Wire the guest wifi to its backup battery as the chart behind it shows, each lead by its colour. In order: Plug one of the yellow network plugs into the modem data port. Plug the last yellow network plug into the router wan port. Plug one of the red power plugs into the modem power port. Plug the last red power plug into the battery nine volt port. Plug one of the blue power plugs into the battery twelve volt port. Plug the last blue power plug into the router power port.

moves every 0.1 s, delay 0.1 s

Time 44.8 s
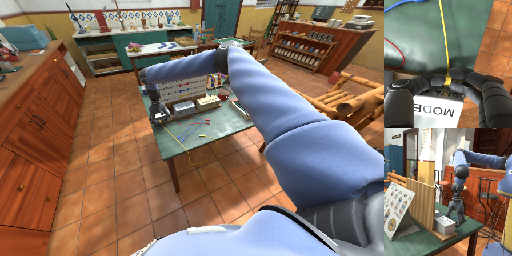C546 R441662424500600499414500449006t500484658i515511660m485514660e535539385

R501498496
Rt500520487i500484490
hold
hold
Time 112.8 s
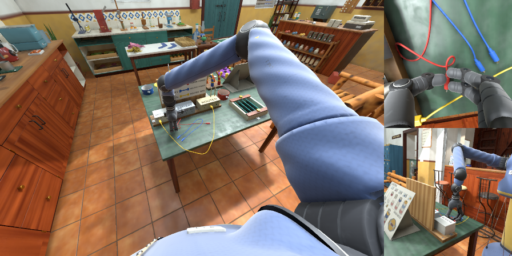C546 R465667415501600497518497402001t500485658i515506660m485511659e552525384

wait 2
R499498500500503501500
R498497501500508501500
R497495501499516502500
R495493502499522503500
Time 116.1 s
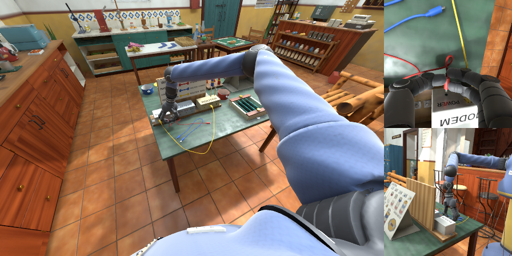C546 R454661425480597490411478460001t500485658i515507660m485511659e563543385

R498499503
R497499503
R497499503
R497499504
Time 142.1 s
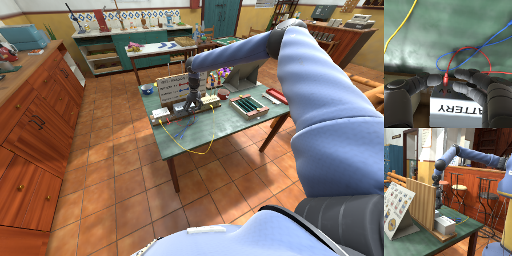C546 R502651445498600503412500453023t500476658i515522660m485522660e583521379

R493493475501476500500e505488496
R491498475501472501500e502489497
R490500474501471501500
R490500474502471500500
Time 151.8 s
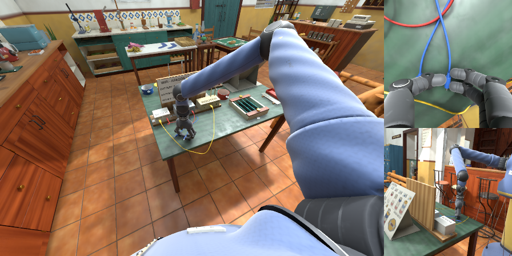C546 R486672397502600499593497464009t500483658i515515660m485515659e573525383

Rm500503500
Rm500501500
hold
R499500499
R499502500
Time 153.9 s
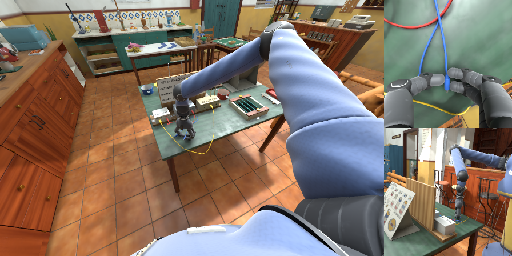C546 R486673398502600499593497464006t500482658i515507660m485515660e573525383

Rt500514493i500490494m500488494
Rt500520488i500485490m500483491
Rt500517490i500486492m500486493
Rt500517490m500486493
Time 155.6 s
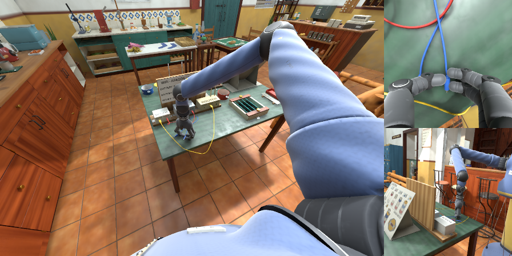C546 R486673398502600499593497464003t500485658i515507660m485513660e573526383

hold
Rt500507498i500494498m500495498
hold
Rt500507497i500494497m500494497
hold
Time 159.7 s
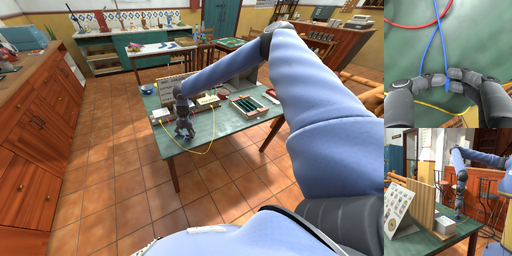C546 R486673398502600499593497464002t500485658i515507660m485513660e573526383

hold
Rt500506498i500495498
hold
Rt500507497i500494497m500494497
R500503498
hold
Rt500508496i500493496m500493497
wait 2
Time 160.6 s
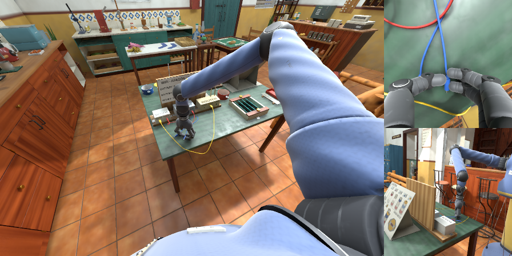C546 R486673398502600499593498464002t500485657i515507659m485512659e573526383

Rt500509496i500492497m500492497
R500503498
Rt500510495i500491496m500491496
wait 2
Rt500508497i500493497m500493497
R500504498t500506498i500495498m500495498
Rt500504499i500496499m500496499
hold
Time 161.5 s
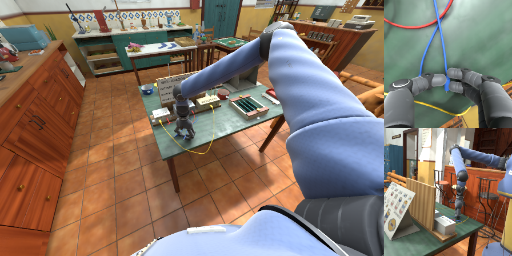C546 R486673398502600499593498464002t500485657i515507659m485512660e573526383

Rt500506498i500495498m500495498
hold
hold
Rt500507497i500494497m500494497
hold
hold
Rt500509496i500493497m500493497
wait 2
R500502498t500510496i500492497m500492497
R500500498
R500497498
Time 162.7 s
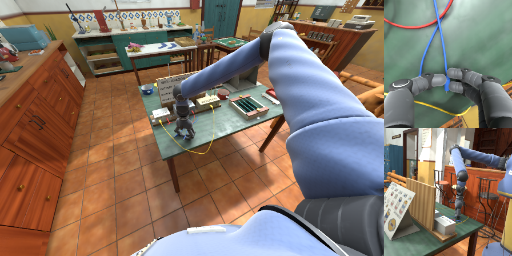C546 R486673398502600499593498464001t500485657i515507660m485512659e573526383

R500493498t500507497i500493497m500493497
R499485499t500505498i500495498m500495498
R499481499t500503499i500496499m500497499
R499486499
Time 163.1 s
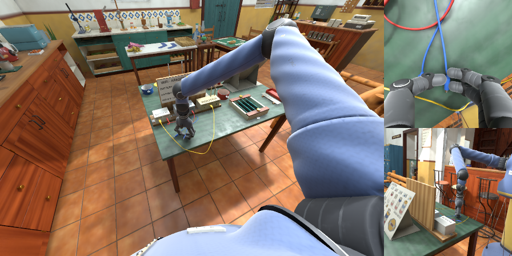C546 R486667398502600499593498464002t500485659i515507661m485512660e574522382

hold
Rt500504498i500496498m500496499
hold
Rt500505497i500495497m500496498
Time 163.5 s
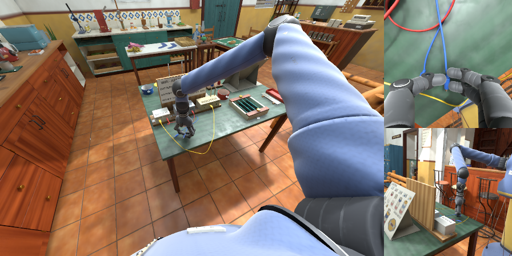C546 R486667398502600499593497464002t500485659i515507661m485512660e574522382

hold
R499499499500501500500t500507496i500494496m500495497
R499498501500504500500
R498497503501510500500
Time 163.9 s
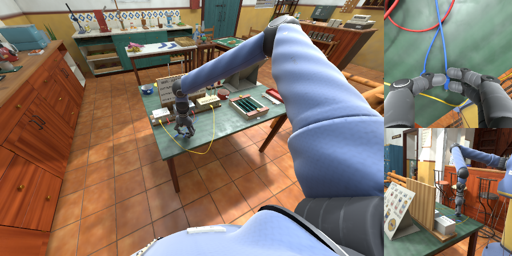C546 R486666398502600498592497461001t500485659i515507661m485512660e575522382

R497497505501516500500t500508496i500493496m500494497
R496496507501520500500
R496496508501522500500t500509495i500492495m500493496e499505501
R495495508501523500500
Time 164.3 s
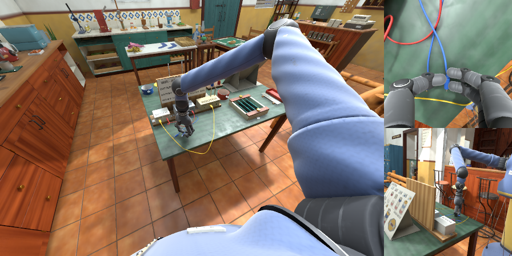C546 R485665401502600499577498437001t500485659i515507661m485512660e575524382

R495495508501523500500t500510494m500492496
R496495508501523500500i500491495
R496496508501523500500t500511494
R495496508501522500500t500511493i500490494m500491495
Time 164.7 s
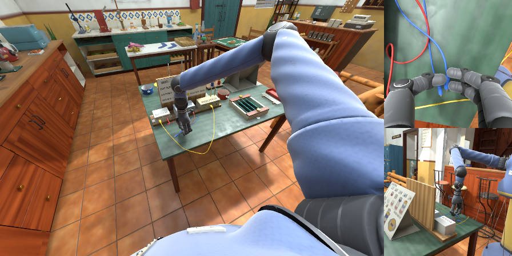C546 R483664405501600500550499414001t500485659i515507661m485512660e575527382

R496496507501521500500
R496496505501518501500t500512493m500490495e499506501
R497497504500512501500e500502500
R498498502500506500500t500513492i500489493m500489494e498504501
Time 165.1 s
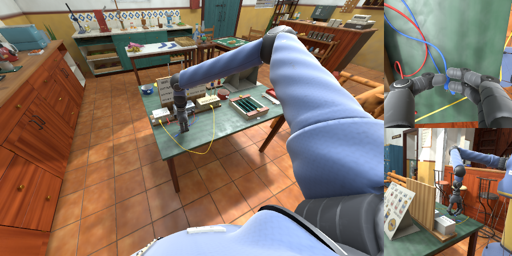C546 R482663408500600500526500403001t500485659i515506661m485512660e575528383

R499498500t500514492i500488493
Rt500514491
Rt500515491m500488494
Rt500515490i500487492m500487493
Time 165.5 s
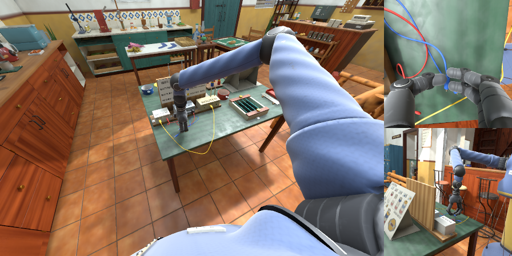C546 R482663408500600500524500403001t500486659i515506661m485512660e575529383

Rt500516490
R500498500500503500500
R500497502500507500500
R500495505500512500500
R499493509501518500500
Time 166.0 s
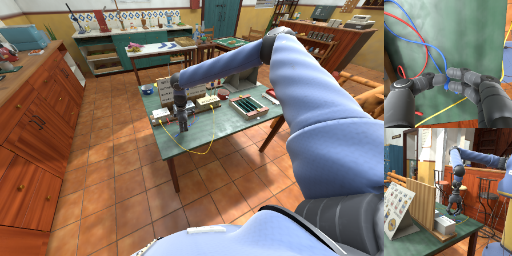C546 R482663409500600500517500401001t500486659i515506661m485512660e576530383

R499492512501523500500t500517489i500485491m500485492
R500491513501526500500t500518488i500484490m500484491e501503500
R500490513501528500500t500519487
R499489514501528500500i500483489
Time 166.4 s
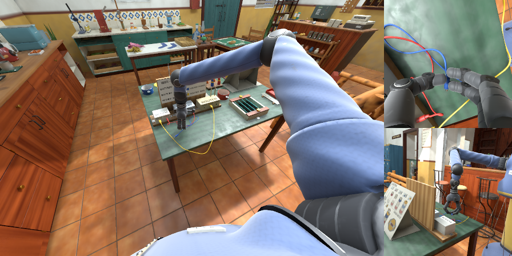C546 R482659415500600501481501402001t500486660i515506661m485511661e577530383

R499491514500527500500t500520486m500483490
R500493514500527500500
R500495515501527500500
R499497515501527500500t500521485i500482488m500482489e498507501
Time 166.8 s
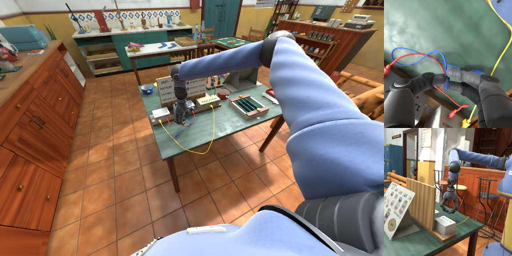C546 R482656422500600501442501418000t500486660i515506661m485511661e577533383

R498499515501527500500e494500501
R498499516501527500500e491495501
R498501515501523501500t500522484i500481487m500481489e490500502
R497506514501517501500e493508502
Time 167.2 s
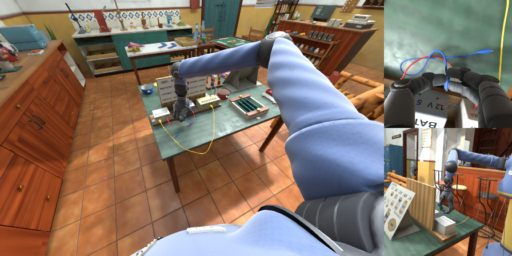C546 R482656429500600502414501448000t500486660i515506661m485511661e574533383

R497508512500510500500
R497508508500504500500t500521485i500482488m500482489
R497504504t500518488i500485490m500485491
R498501500501500500500t500517489i500486491m500486492
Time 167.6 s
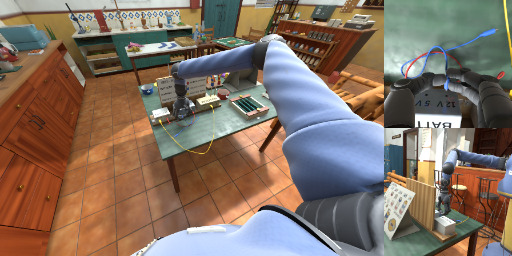C546 R481660434499600501408500460000t500486660i515506661m485511661e571536384

hold
R500498499
hold
hold
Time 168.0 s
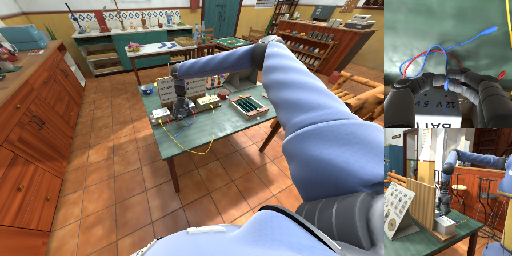C546 R481660434499600502408500460000t500486660i515506661m485511661e571536384

R499499499
R498499501
R497498503500499500500
R497498504
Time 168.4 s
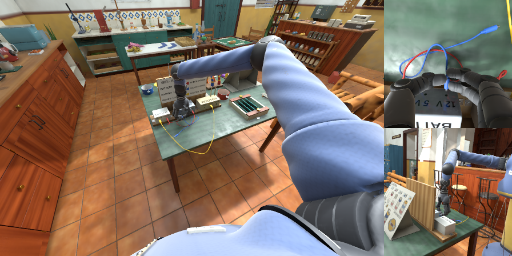C546 R480660435499600502409500460000t500486660i515506661m485511661e570536384

R498499503
R498499502
R497498503
R497498503
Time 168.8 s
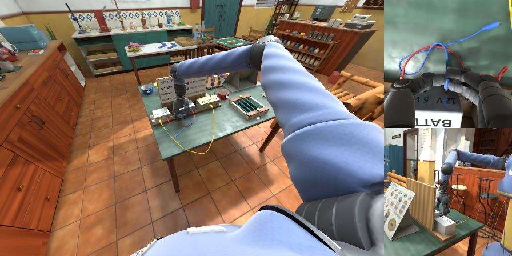C546 R480660437499600502409500459000t500486660i515506661m485511661e568536384

R497499503
R497499503
R498498503t500519487i500484490m500484491
Rt500521486i500483489m500483490
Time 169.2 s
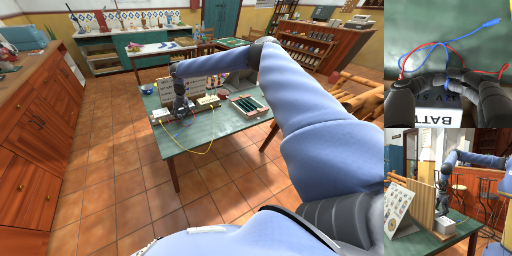C546 R479660439499600502409500459000t500486660i515506661m485511661e567536385

Rt500522484i500481487m500481488
hold
Rt500523484
R498498503
R497498504
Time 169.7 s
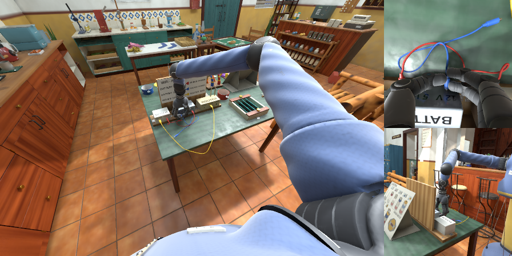C546 R479660439499600502409500459000t500486660i515506662m485512661e567537385

R497498505
R496498506
R496498506
R496498506
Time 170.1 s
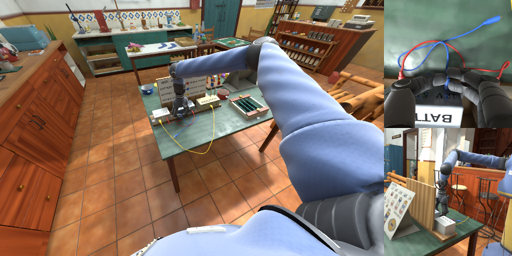C546 R478660440499600501409500459000t500486660i515506662m485512661e565537385

R496498506
R496498507
hold
hold
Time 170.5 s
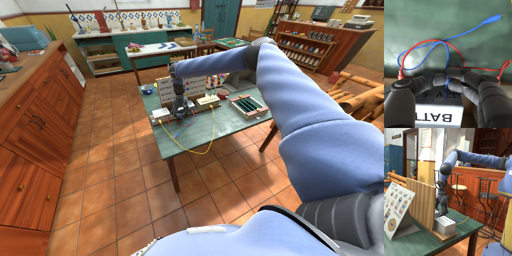C546 R478660441500600501409500459000t500486660i515506662m485512661e565537386

R498498503
R499497500
hold
hold
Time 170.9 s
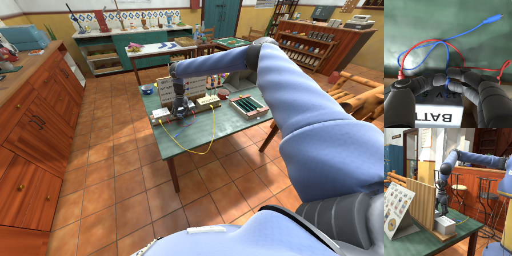C546 R478660440499600502409500459000t500486660i515506662m485511661e566537385

hold
R499498498
R500498497
Rt500521484i500481487m500481489
Rt500522484
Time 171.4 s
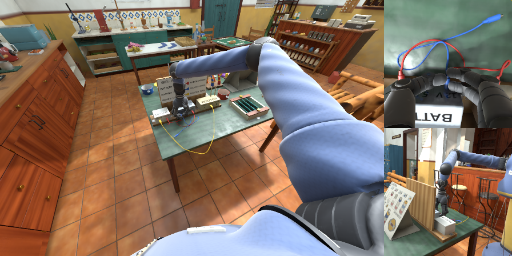C546 R478660440499600502409500459000t500486660i515506662m485511661e567537384

Rt500523483m500481488
R500498497
R500498499i500480487m500480488
hold
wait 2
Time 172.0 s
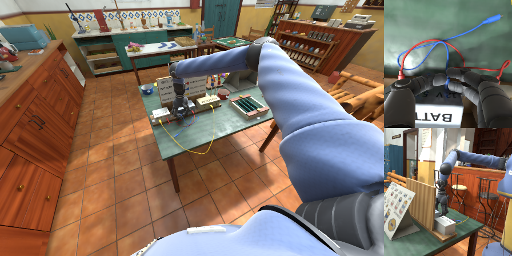C546 R478660440499600502409500459000t500486660i515506662m485511661e567537385

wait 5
Rt500520486i500484489m500483490
Rt500508492i500498494m500495494
Rt500495498i500512498m500507498
Rt500490500i500515499m500510499
R499498499t500488502i500516500m500511500
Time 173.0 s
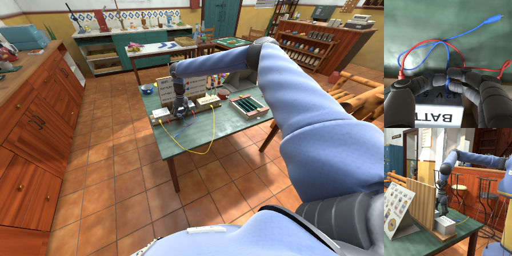C546 R479660440499600502409500459005t500485658i515511659m485514659e567537385

Rt500493500i500509500m500506500
Rt500498499i500503500m500502500
Rt500501499
hold
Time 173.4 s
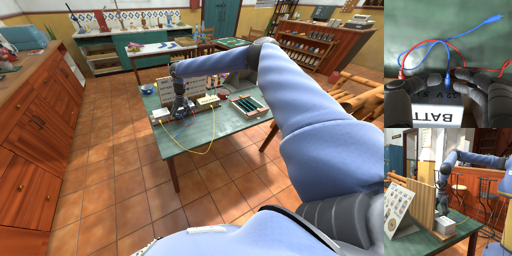C546 R478660440499600502409500459023t500477658i515522660m485522660e566537385

Ri500499500
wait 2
R500494497
R501488494
R502479491500499500500
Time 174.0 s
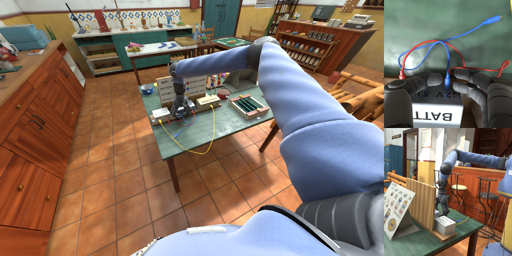C546 R479658439499600502409500459022t500477658i515522660m485522660e568536384

R503473487500497500500t500499500i500501500
R503475484499492499500
R502482482499486499500
R498491482499478499500e501488498
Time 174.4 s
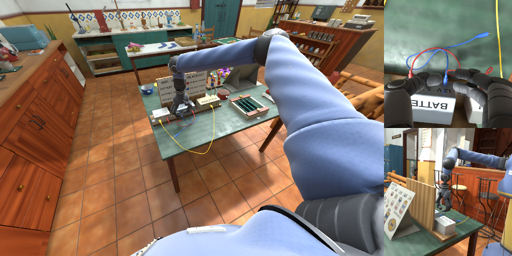C546 R480649433500600502414500448024t500476659i515522660m485522660e572529383

R495498482499473499500
R494502482499472499500
R495502482499472500500
R496500483499472500500
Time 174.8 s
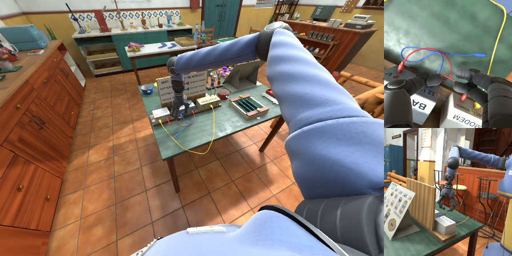C546 R478649425500600501443501418024t500476659i515523660m485522660e571525383

R496501483499472499500e494491499
R495502483499472499500
R494501483499473500500
R495501483499473500500
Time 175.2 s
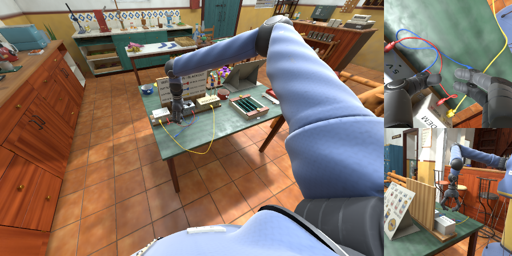C546 R476650418501600500483500402024t500476659i515523660m485522660e569521382

R496501482500472500500
R495502483500472500500
R495502483499473500500e493492499
R495501483498472500500
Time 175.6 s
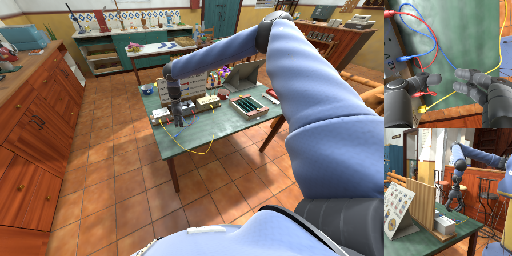C546 R474652411501600500525499403024t500476659i515523660m485522660e567518382

R495501482499471500500
R496502482499472500500
R496504484499475500500
R496510488499480500500
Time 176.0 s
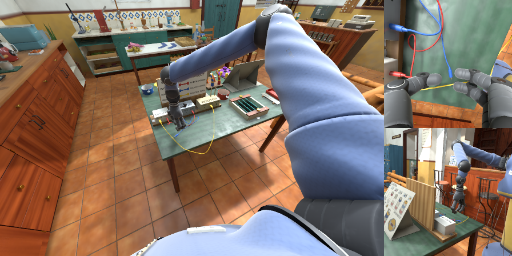C546 R473653404502600499563498422024t500476659i515523660m485522660e564515381

R497516491499486500500
R498516494500493500500e494510503
R499512497e496508502
R500506498e498505501
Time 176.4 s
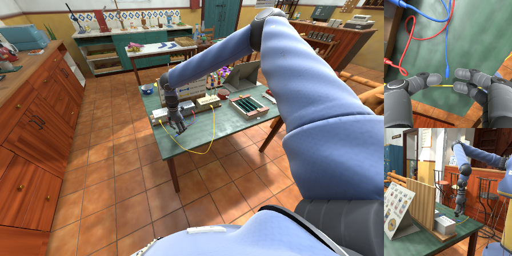C546 R472660402502600498573497431024t500476659i515523660m485522660e561518382

hold
R499498499
hold
R499500499t500501500
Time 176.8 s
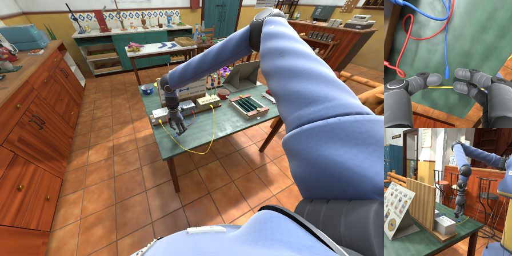C546 R472661402502600499572497431024t500476659i515523660m485522660e561518382

R499504499i500499500
R500510500
R500516500500501500500
R499521500
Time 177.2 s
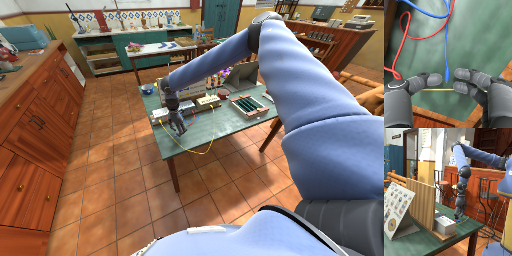C546 R472665402502600498572497431023t500477659i515522660m485522660e560521383

R499519500500501500500
R500514499
R500508498
R500503498
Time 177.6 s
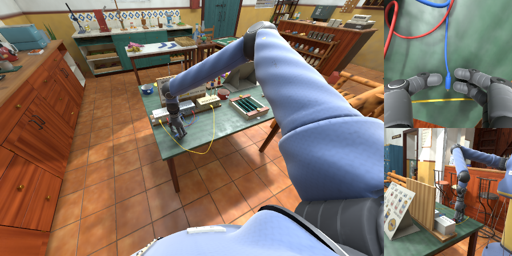C546 R472672402502600498571497430022t500477658i515522660m485522660e559526384

R500501499
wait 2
Rt500503501i500496500m500496500
Ri500495500
Rt500503501m500495500
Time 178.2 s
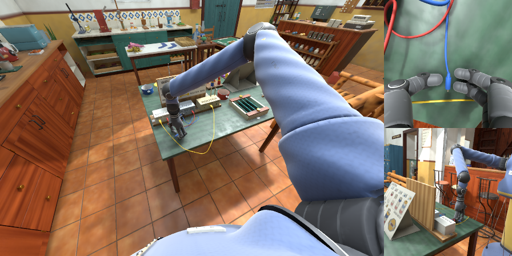C546 R472672403502600498571498430019t500479658i515520660m485520660e559526384

Rt500503501i500495500m500495500
Ri500495500m500495500
Rt500503501i500495500m500495500
Rt500503501i500495500m500495500
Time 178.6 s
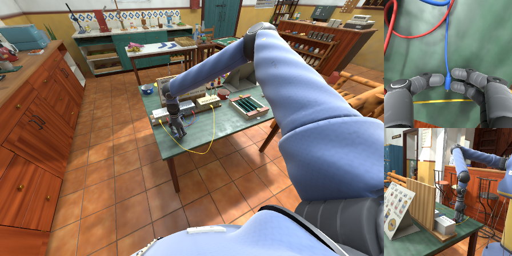C546 R472672403502600498571498430010t500482658i515514660m485515660e559526384

Rt500503501i500495500m500495500
Rt500498501i500495500m500500501
Rt500502498i500498498m500498498
Rt500510494i500493495m500492495
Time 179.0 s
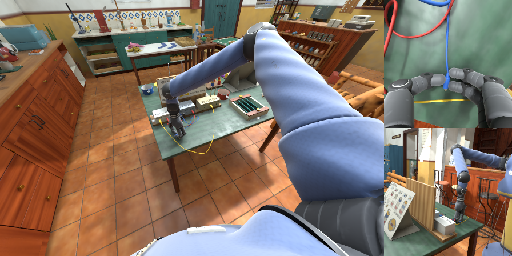C546 R472672402502600498571497430005t500483658i515510660m485512660e559526384

R500501499t500518490i500488492m500486492
R500500499500500500500t500519489i500485491m500484491
hold
hold
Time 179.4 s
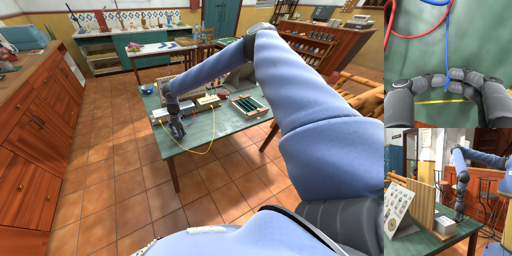C546 R472673402502600498571497430002t500486657i515509659m485510659e559526384

R500495499i500485492
R500490499t500518489
R499484499t500517490m500485492
R499481498t500514492i500488494m500487494
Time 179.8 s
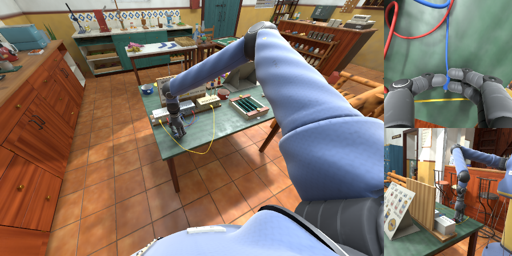C546 R472670402502600498571497430001t500486657i515509659m485510659e560524384

R499486498i500489494m500488494e500493499
Rt500514492e499497500
Rm500487493
hold
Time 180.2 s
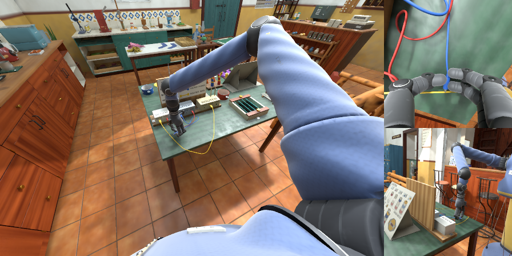C546 R472666402502600498571497430001t500486658i515509659m485510660e560522383

hold
R500498499
hold
R500498499
R505496497500504500500
